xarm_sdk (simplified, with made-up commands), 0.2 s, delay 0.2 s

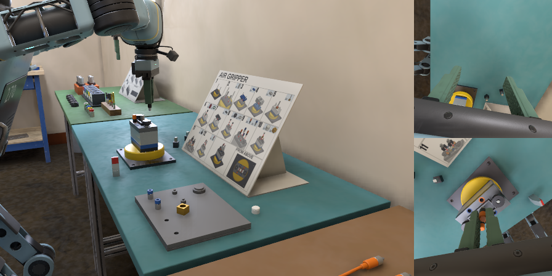R 475 13 191, 0 0 -100, -34 -94 0, 11. L 441 363 304, 0 0 -100, 99 17 0, 68. Base. Camera 359 -1083 381, 25 93 -28, 96 -27 -1
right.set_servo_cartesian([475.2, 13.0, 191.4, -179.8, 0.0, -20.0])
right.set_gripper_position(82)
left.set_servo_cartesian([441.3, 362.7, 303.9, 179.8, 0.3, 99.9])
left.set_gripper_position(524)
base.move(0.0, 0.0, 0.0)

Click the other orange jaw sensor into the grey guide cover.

right.set_servo_cartesian([476.2, 15.9, 168.8, -179.5, -0.1, -20.0])
right.set_gripper_position(0)
left.set_servo_cartesian([441.4, 361.9, 304.6, 179.9, 0.3, 99.8])
base.move(0.1, -0.2, 0.0)
